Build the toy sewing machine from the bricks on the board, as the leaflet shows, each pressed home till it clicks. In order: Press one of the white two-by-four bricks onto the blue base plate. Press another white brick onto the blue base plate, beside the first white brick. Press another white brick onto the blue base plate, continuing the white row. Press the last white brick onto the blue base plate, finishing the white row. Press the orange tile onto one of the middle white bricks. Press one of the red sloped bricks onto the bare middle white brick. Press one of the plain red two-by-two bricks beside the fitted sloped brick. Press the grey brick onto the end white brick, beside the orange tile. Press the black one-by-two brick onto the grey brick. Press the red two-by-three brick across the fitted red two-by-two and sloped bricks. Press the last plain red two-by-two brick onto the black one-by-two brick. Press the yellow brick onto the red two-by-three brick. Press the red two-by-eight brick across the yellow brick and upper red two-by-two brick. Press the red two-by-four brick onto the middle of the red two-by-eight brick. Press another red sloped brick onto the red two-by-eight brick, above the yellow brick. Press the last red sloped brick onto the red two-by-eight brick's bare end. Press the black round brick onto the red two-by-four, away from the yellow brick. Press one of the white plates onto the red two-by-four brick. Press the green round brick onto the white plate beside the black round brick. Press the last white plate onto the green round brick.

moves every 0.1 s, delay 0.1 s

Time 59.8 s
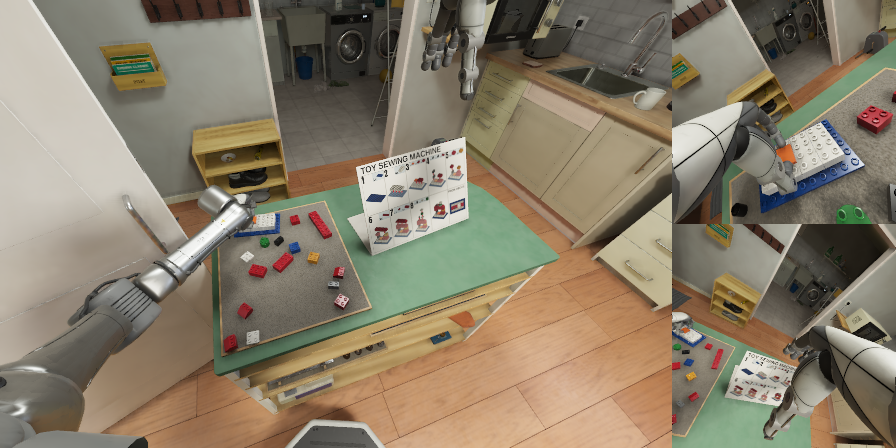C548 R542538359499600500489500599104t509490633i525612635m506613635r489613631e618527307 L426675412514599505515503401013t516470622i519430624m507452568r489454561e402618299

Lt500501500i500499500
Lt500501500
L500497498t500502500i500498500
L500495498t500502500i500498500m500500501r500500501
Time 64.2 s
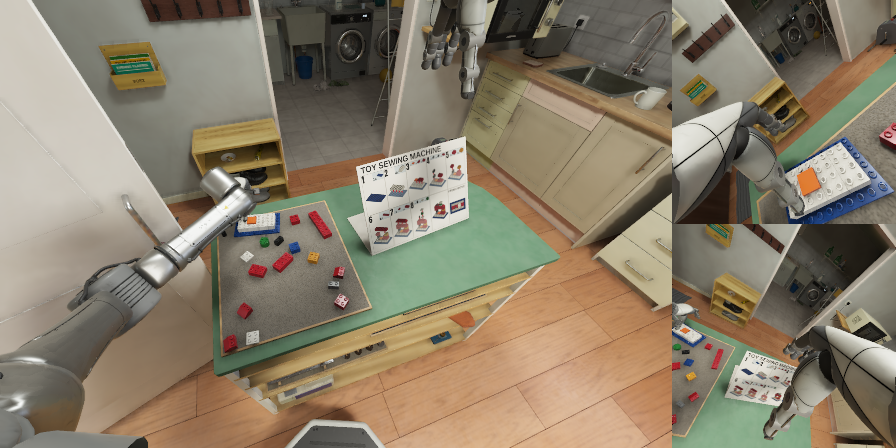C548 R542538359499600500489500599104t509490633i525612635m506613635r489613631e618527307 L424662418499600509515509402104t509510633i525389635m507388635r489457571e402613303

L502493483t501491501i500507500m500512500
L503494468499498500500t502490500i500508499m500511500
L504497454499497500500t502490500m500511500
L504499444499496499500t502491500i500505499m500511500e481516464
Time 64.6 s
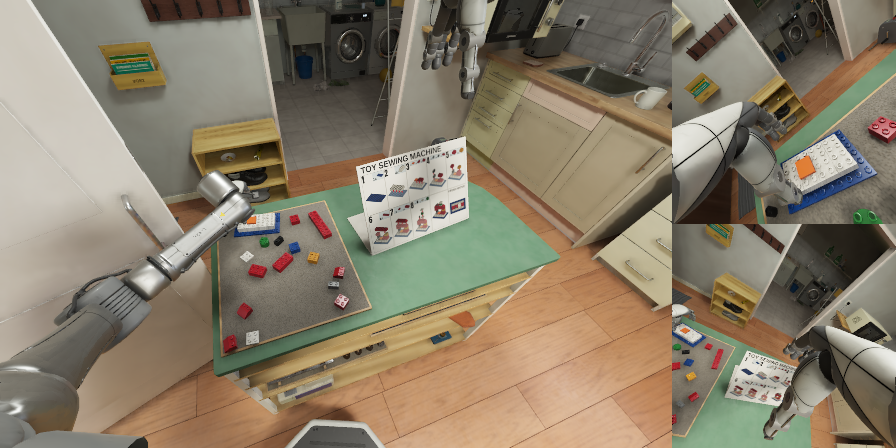C548 R542538359499600500489500599104t509490633i525612635m506613635r489613631e618527306 L424660409499600509517509402082t510499634i525399636m507402635r489457571e398615298

L505501440498496499500t502491500i500507500m500511500e481515462
L506503438497496500500t502490500i500510500m500505500
L506504438497496500500t502491500i500511500m500504500
L506503438498496500500t501497500i500505500m500502500
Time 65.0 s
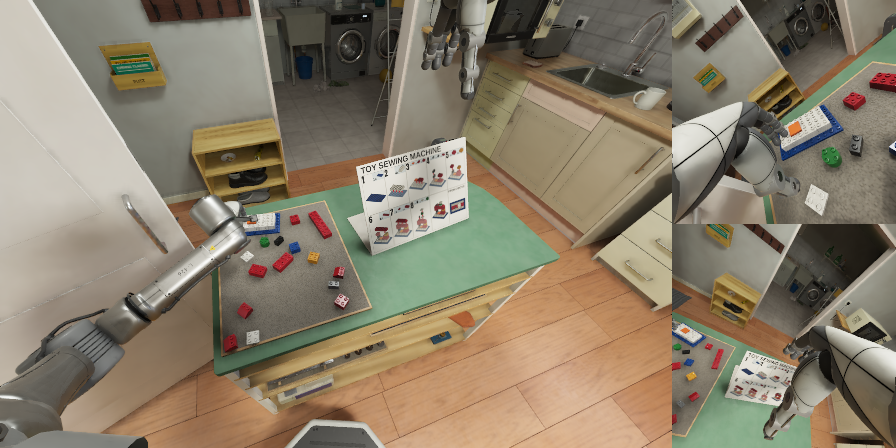C548 R542538359499600500489500599104t509490633i525612635m506613635r489613631e618527307 L426661385499600507523507403061t512488634i525408635m507413635r489457571e390623281

L505504438498496500500t500497500i500505500
L505505437497496500500i500501500m500502500e492510459
L506505437497497499500t500494499i500504500m500504499r500500498e493508458
L506505438498497499500t500499500i500502500m501500500r500500501e495507457
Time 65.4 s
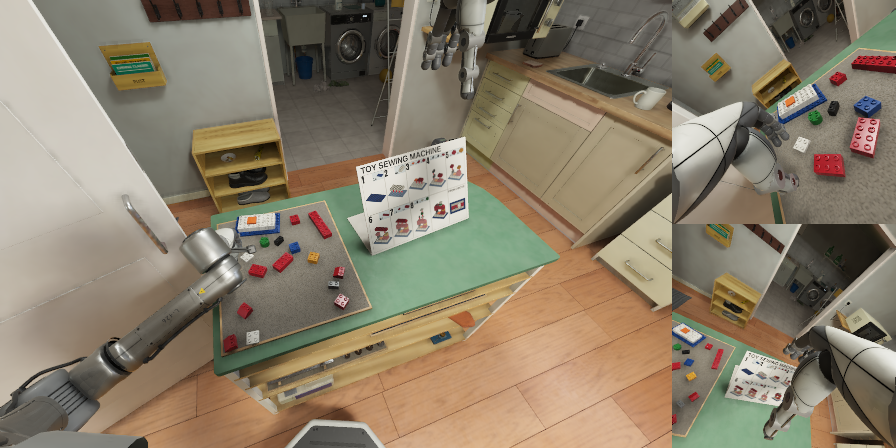C548 R542538359499600500489500599104t509490633i525612635m506613635r489613631e618527307 L428663359499600505528505404053t513484634i525413635m507416635r489457571e386629263

L506506438498496500500t500497500i500502500m500501500r500499500e498507456
L505507438497496500500t500502500m500498500r500500501e499506455
L505508438497496500500t500501500e501504453
L506509441498496499500e502502453
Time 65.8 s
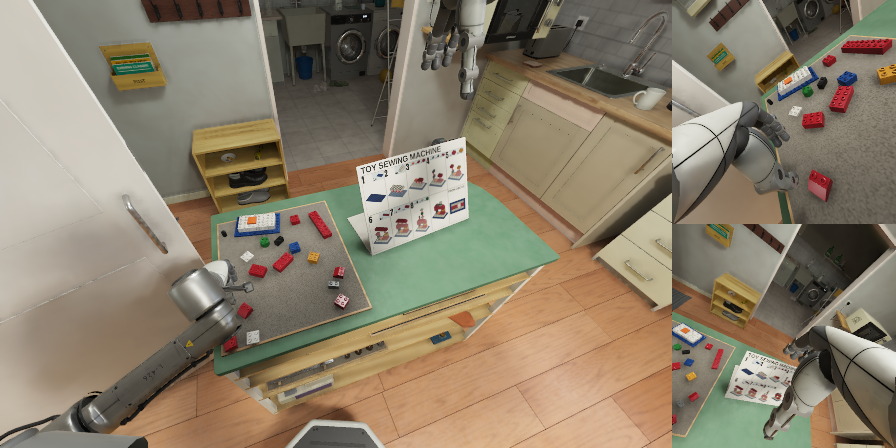C548 R542538360499600500489500599104t509490633i525612635m506613635r489613631e618527307 L430665334500600503533503406050t513482634i525415635m507416635r489456571e384631243

L505509445498496500500e503500455
L505510453498497500500e503499462
L504510463498498500500
L503510475
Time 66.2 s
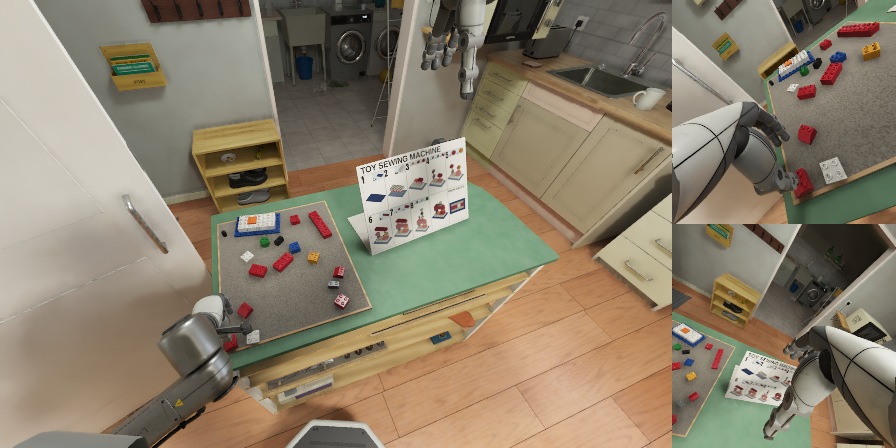C548 R542538360499600500489500599104t509490633i525612635m506613635r489613631e618527308 L432669314500600501538501408051t513483634i525415635m507415635r489457571e384631224

L501509485499499500500
L500506492
hold
hold
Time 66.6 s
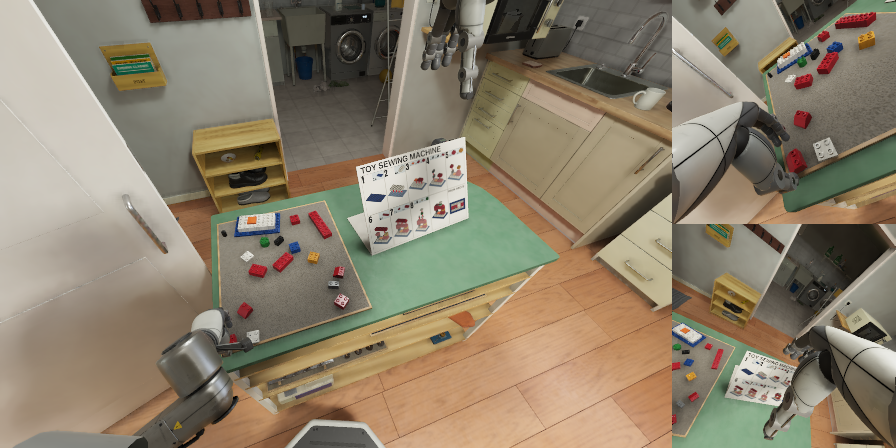C548 R542538360499600500489500599104t509490633i525612635m506613635r489613631e618527308 L432672308500600500539500408051t513483634i525415635m507415635r489457571e385631217

hold
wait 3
L500511500t500497500i500503500m500503500
L500520501t501493500i500507500m500506500
L499518500t502490500i500510500m500509500
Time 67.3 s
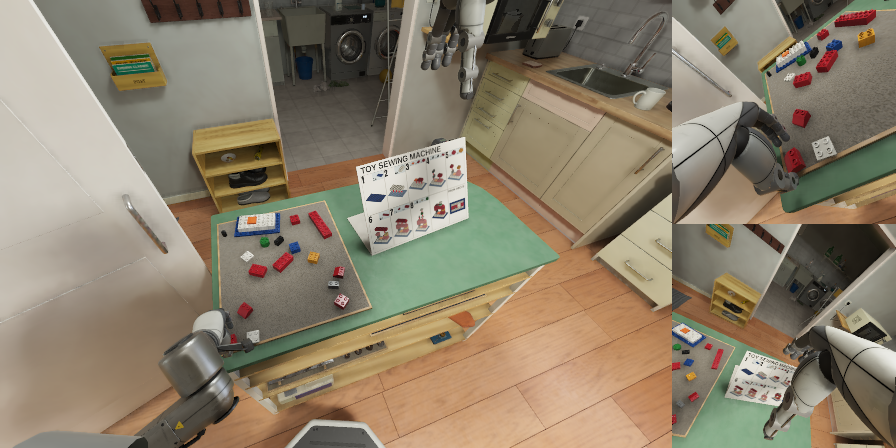C548 R542538360499600500489500599104t509490633i525612635m506613635r489613631e618527308 L432675308500600500539500408048t513481634i525417635m507417635r489457571e386631217

L499509499t502489500i500511500m500511500
L500503499t502490500i500511500m500511500
Lt501491500m500510500
Lt500498499i500501499m500500499
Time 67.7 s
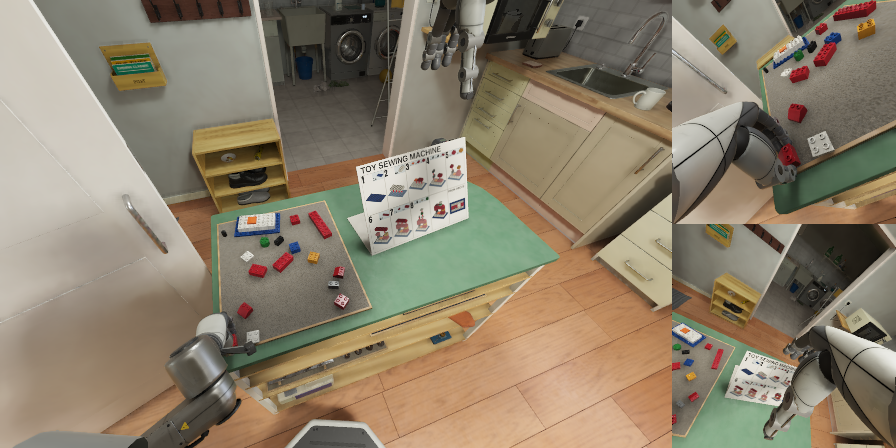C548 R542538360499600500489500599104t509490633i525612635m506613635r489613631e618527308 L432678309500600500539500408028t515472634i526428636m507428636r489457571e386631216

Lt501490497i499503498m500502498r500500498
Lt501482494i499507497m499506496r500500497
L500499500t501482495i499509498m499508497r500500497
L500491503t501482495i499511498m499510497r500500497
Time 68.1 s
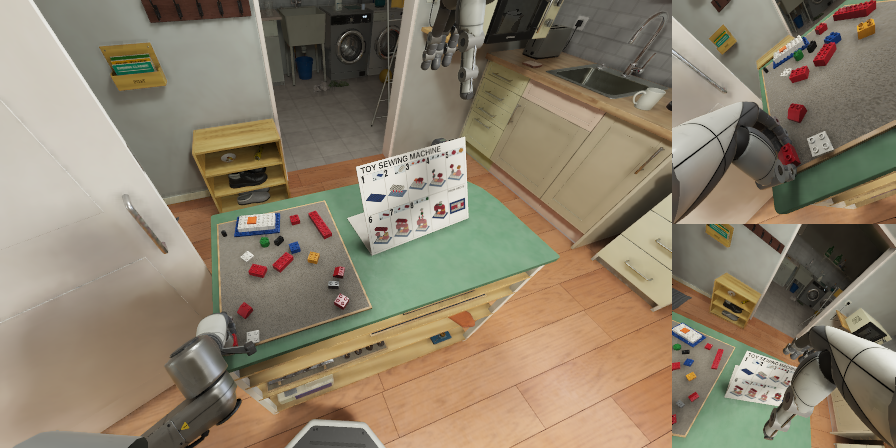C548 R542538360499600500489500599104t509490633i525612635m506613635r489613631e618527308 L432679309500600500539500408027t515470634i525428635m507427635r489457569e387631216

L500482510500501499500t501483495r500500497e495500516
L501478526500503499500t501482495r500500497e494502534
L501478544500504500500t501482495m500509497r500500497e496505550
L501482557500504501500t501482495r500499497e500505559
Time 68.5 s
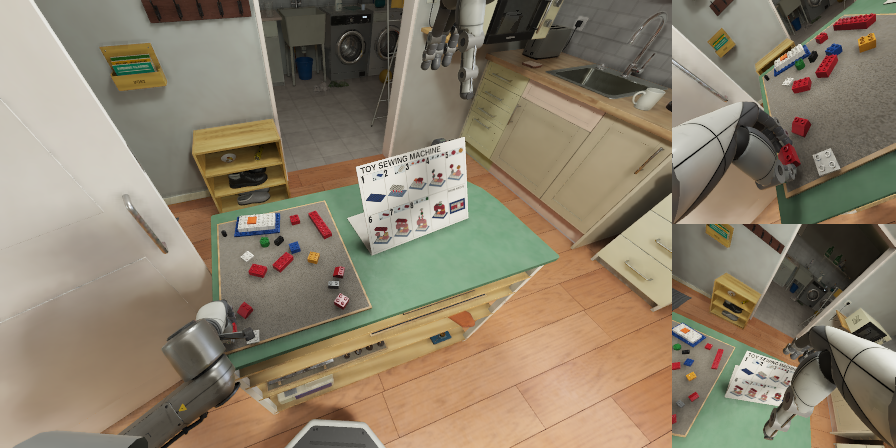C548 R542538360499600500489500599104t509490633i525612635m506613635r489613631e618527308 L432672316501600500537500407026t515471634i526428636m506428635r489457565e385631223

L502486562500504500500t501482495r500499497e502502562
L502490564500505500500t501482495e504499561
L502491564501505500500t501482495r500499498e505496558
L502493564501505500500t501482495
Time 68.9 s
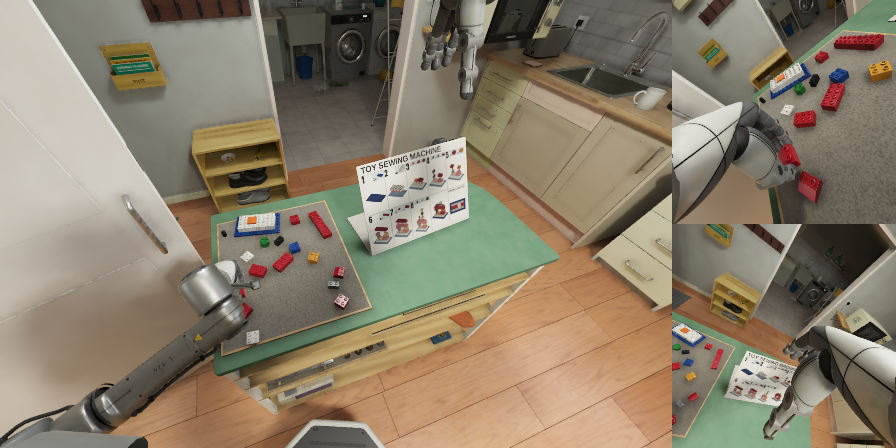C548 R542538360499600500489500599104t509490633i525612635m506613635r489613631e618527307 L433667342500600499531499405026t515471634i526428636m507428635r489456562e386633246

L501495564501505500500t501482495r500499499
L501496565501505500500t501482495r500498499
L502497565501505500500t501482495e513486552
L502499565501505500500t501482495e514484551
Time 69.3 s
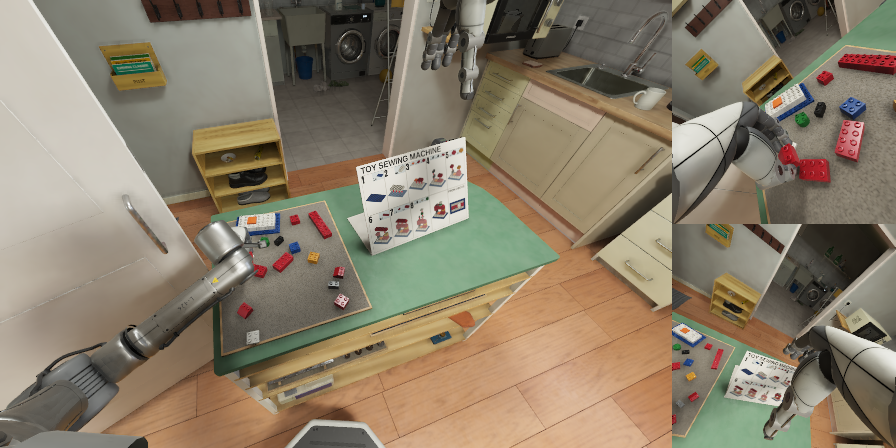C548 R542538359500600500489500599104t509490633i525612635m506613635r489613631e618527307 L434666369500600499524499403026t515471634i526428636m507428635r489454560e390629269

L501500565502505500500t501482495e518483550
L501501563502505500500t501482495e522483547
L501502559502505500500t501482495e524481545
L501504550501504500500t501482495
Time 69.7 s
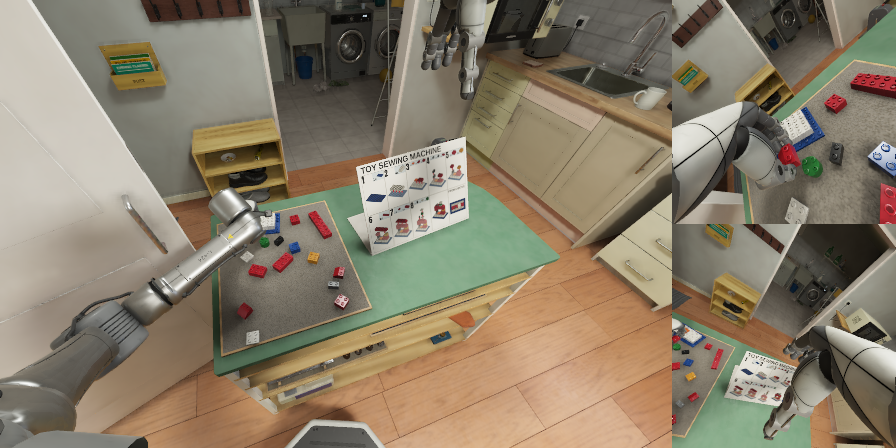C548 R542538359500600500489500599104t509490633i525612635m506613635r489613631e618527307 L435666396500600499517499401026t515471634i526428636m507428635r489453560e397622290

L501505540501503500500t501482495
L501507527502502500500t501482495
L500507515502501500500t501482495
L499506505t501482495
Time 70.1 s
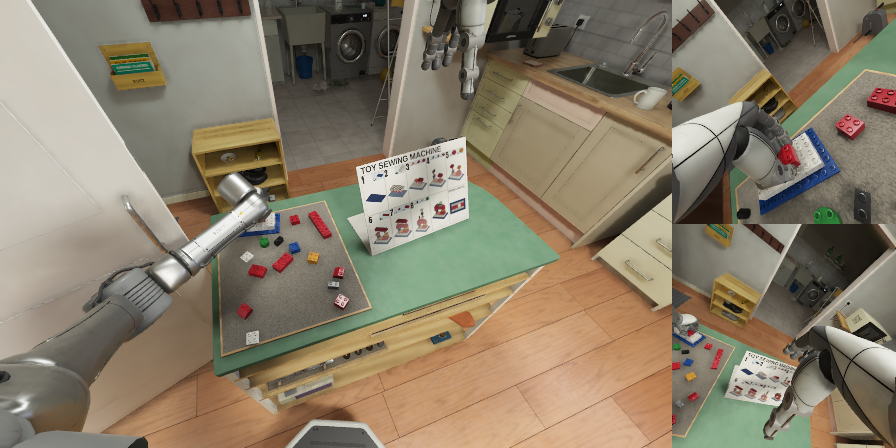C548 R542538359499600500489500599104t509490633i525612635m506613635r489613631e618527306 L435669412500600499513499401026t515471634i526428636m507428635r489453560e406616303

Lt501482495
Lt501482495
Lt501482495
L500499499t501482495
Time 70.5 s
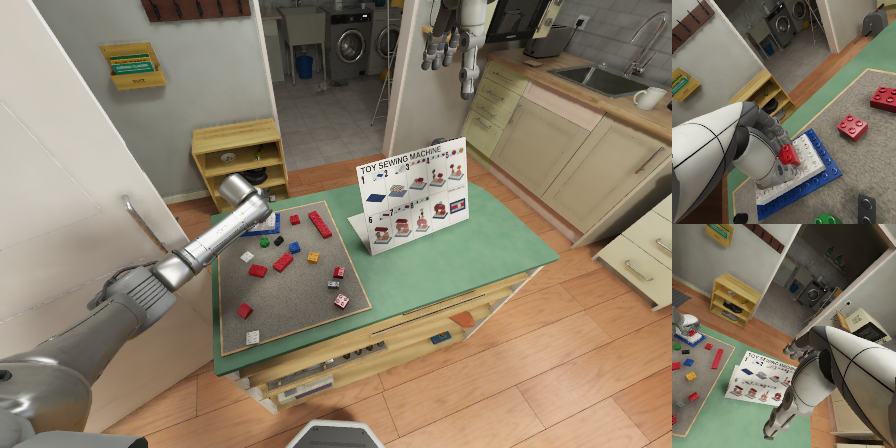C548 R542538359499600500489500599104t509490633i525612635m506613635r489613631e618527307 L435670413500600500513500401026t515471634i526428636m507428635r489453560e407616304

Lt501482495
Lt501482495
Lt501482495
Lt501482495
Lt501482495
Lt501482495
L497501499501500499500t501482495
L495503499501500498500t501482495
L496503499t501482495
L498502500t501482495
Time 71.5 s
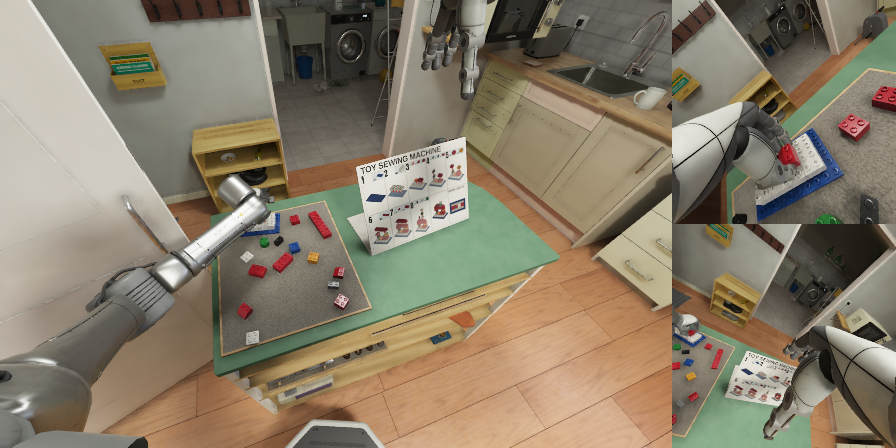C548 R542538359499600500489500599104t509490633i525612635m506613635r489613631e618527307 L434671413502600501513501401026t515471634i526428636m507428635r489453560e407616303

L499501499t501482495
Lt501482495
L499500499t501482495
L500500500t501482495
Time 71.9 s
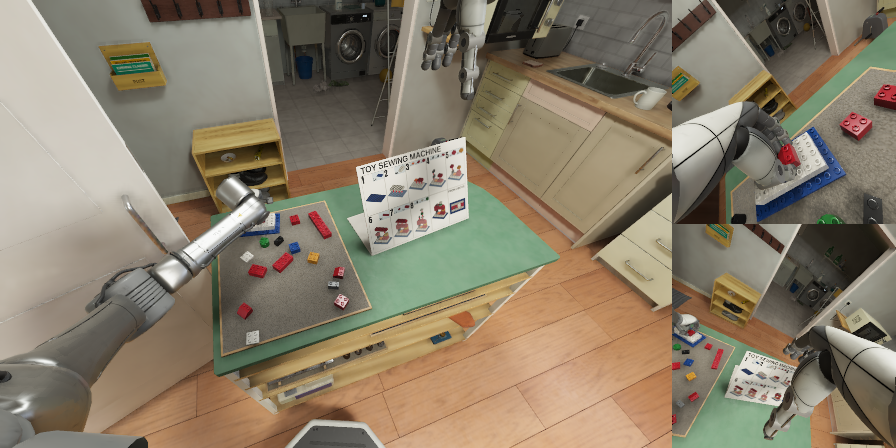C548 R542538359499600500489500599104t509490633i525612635m506613635r489613631e618527307 L434672413502600501513501401026t515471634i526428636m507428635r489453560e407616303

L500500500t501482495
L499501499t500482495
L500503498t500482495
L500505498t500482495
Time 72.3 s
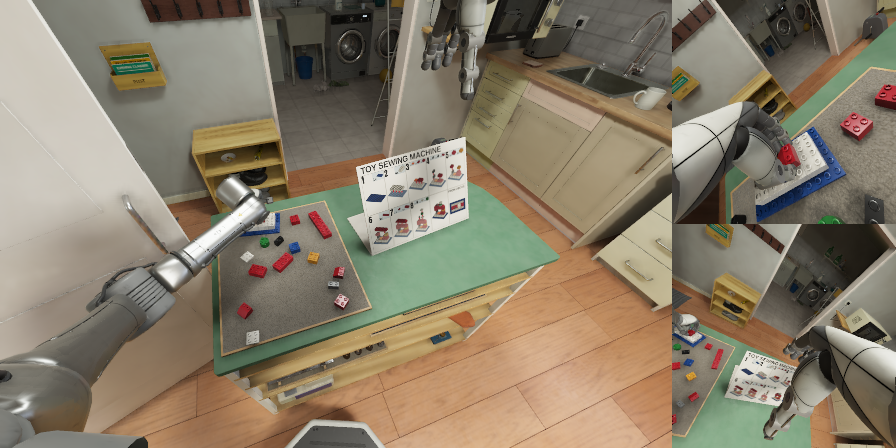C548 R542538359499600500489500599104t509490633i525612635m506613635r489613631e618527307 L434672413502600501512501401026t515471634i526429636m507428635r489453560e407616303

L500505498t500482495i498510497
L500505498500500500500t500482495m500508497
Lt500482495
Lt500482495i499510497
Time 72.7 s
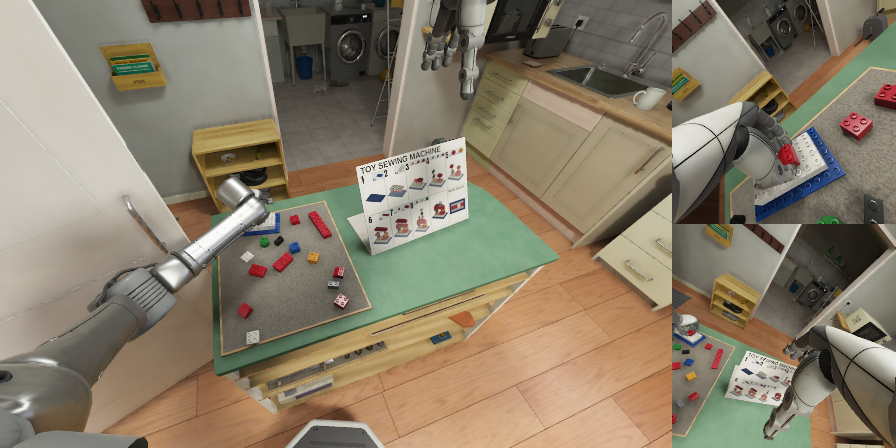C548 R542538359499600500489500599104t509490633i525612635m506613635r489613631e618527307 L434672414502600502512501401026t515471634i525429635m507428634r489453560e407616304

L500503498t500486497i499507498m500506499
L500501498t500495499i500502500m500502500
L500499499t500501500i500499500m499500500
L500498499m500499500
Lt500501500i500499500
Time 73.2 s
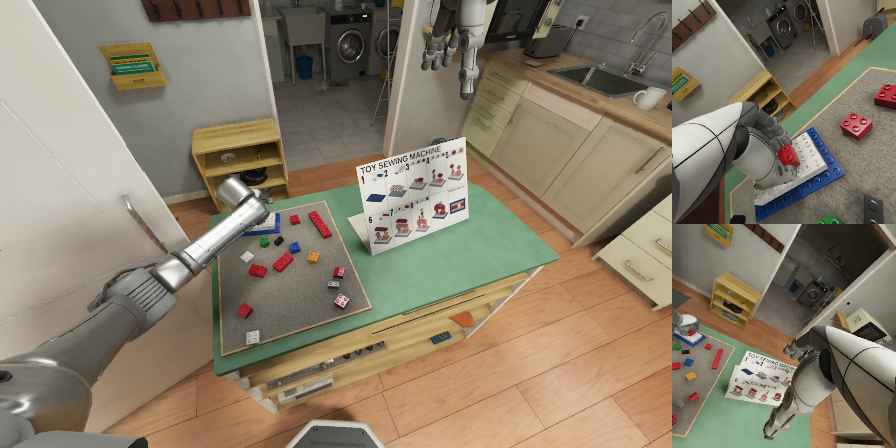C548 R542538359499600500489500599104t509490633i525612635m506613635r489613631e618527307 L434672413502600501512501401029t515473634i525427636m507427635r489453560e407616303

L500497498i500499500m500499500
L500494498t500502500i500497500m500497500
L500486499t499507500i500493500m500493500r500501503
L500479502501500500500t498510500i500490500m500490500r500503506
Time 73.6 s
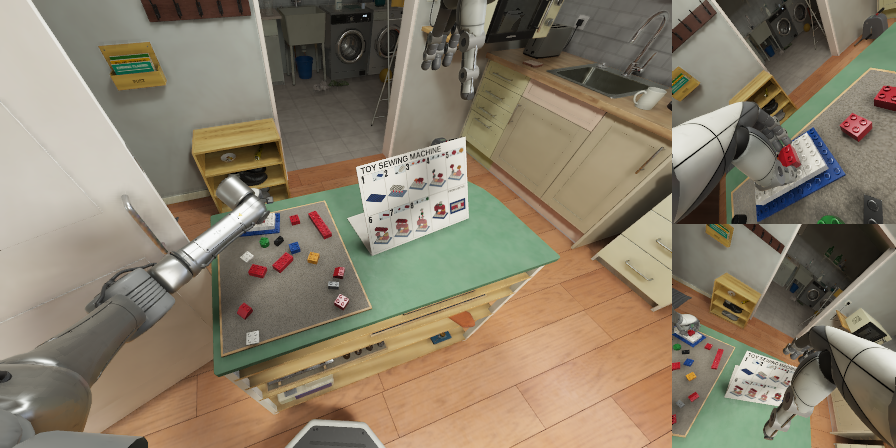C548 R542538359499600500489500599104t509490633i525612635m506613635r489613631e618527307 L434670413502600501513501401033t515474634i525425636m507425635r489453560e407616303

L500482514505501502500t499508500r500503507
L500491525508501503500i500495500r500502507
L500501520506501503500r500501505
L500506509503500501500
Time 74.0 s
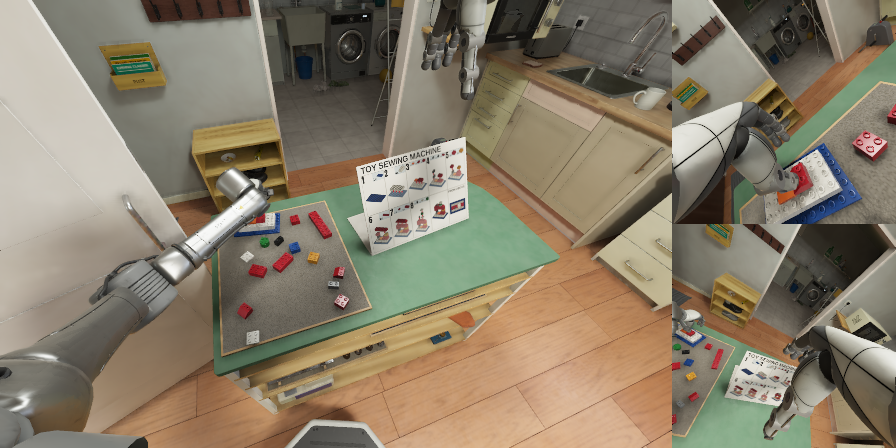C548 R542538359499600500489500599104t509490633i525612635m506613635r489613631e618527307 L434665421499600508512508401051t513483634i525416636m507416635r489456569e408614306

L500510500r500500502
L500511498
L500511497
L499513498
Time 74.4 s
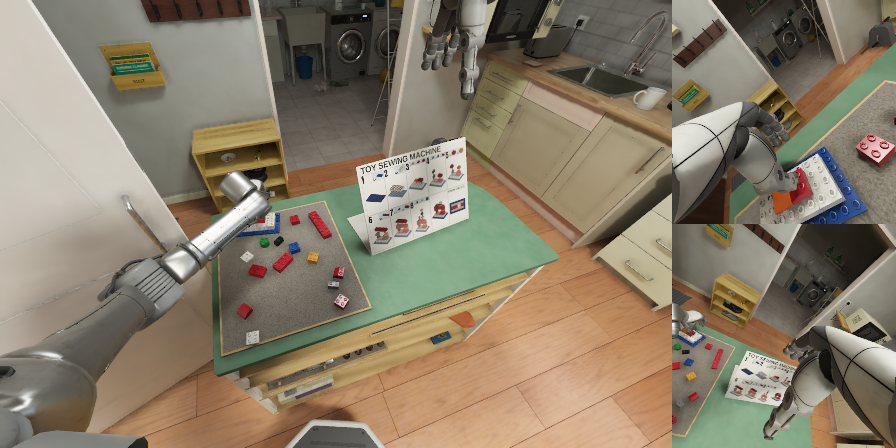C548 R542538359499600500489500599104t509490633i525612635m506613635r489613631e618527307 L434668422499600510511510401050t513482633i525415636m507416635r489457571e411614307

L499516499
L499518499t499503501
hold
L499518498t499503502
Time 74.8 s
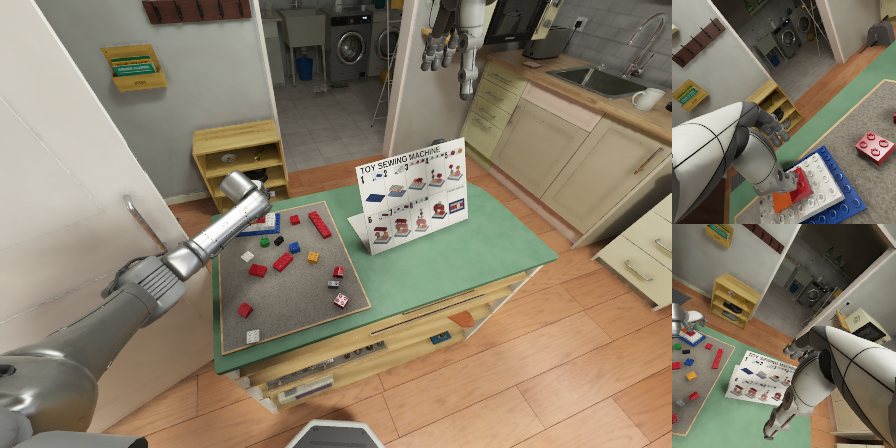C548 R542538360499600500489500599104t509490633i525612635m506613635r489613631e617527309 L433668424499600508511508401050t513481633i525415636m507416635r489457571e412613310

hold
Lt499504502
hold
hold
L499520497
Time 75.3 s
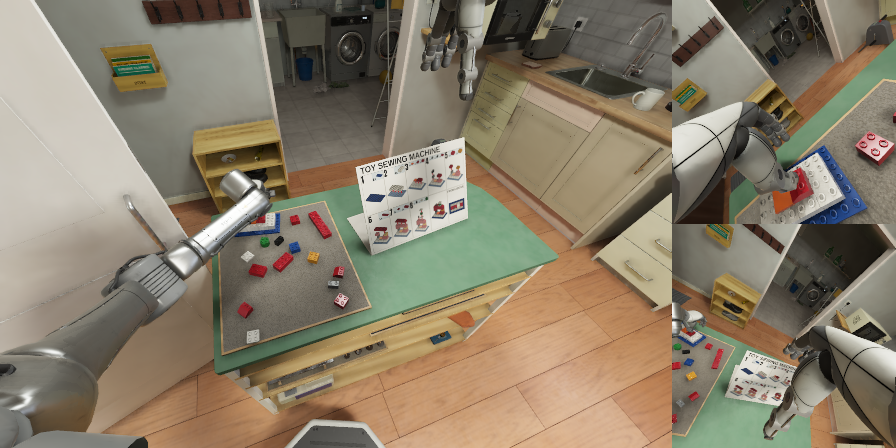C548 R542538360499600500489500599104t509490633i525612635m506613635r489613631e617527309 L434668424499600508511508401050t513482634i525415636m507416635r489457571e412613310

L499522497t499505501
hold
hold
hold
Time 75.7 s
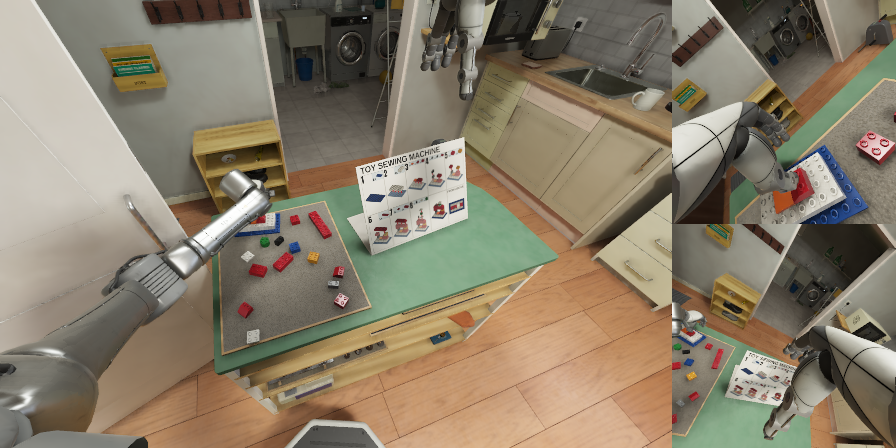C548 R542538360499600500489500599104t509490633i525612635m506613635r489613631e617527309 L433668424499600507510507401050t513482634i525415636m507416635r489457571e412613311

L500508498502499500500t499506501
L500496498500500500500e494499499
L500489499
L500485498
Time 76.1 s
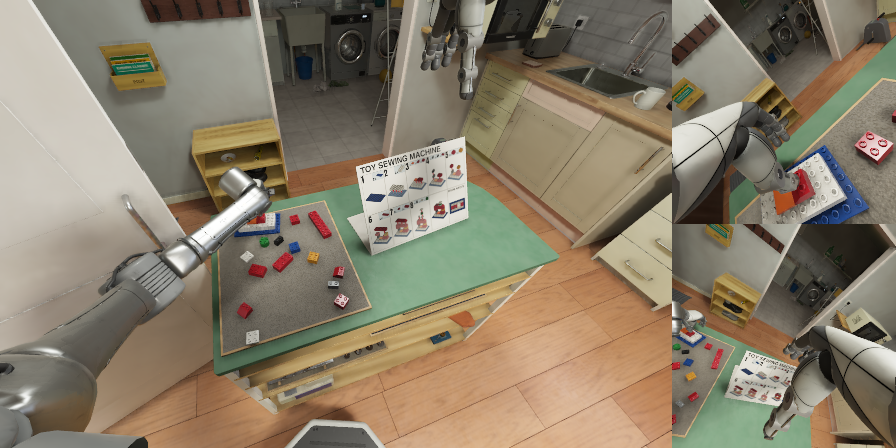C548 R542538360499600500489500599104t509490633i525612635m506613635r489613631e618527307 L434667422499600505510505401054t513486635i525415636m507416635r489457571e411612309

L506484495502498500500t500498500
L513486494501497500500t501496499
L528494494499494500500
L540502494497490499500
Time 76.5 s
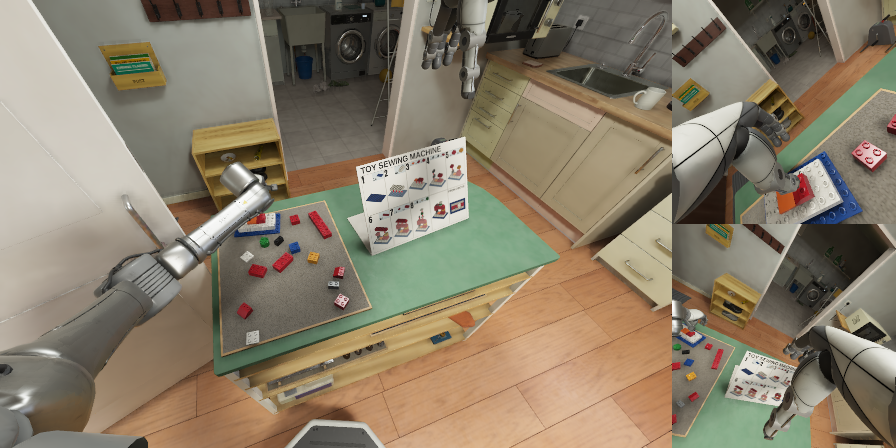C548 R542537359499600500489500599104t509490633i525612635m506613635r489613631e618527307 L437662421499600507513507401052t513484634i525415636m507416635r489457571e410612309

L548509493496489499500
L547513492496489500500
L540514492497491500500
L530514493498493500500
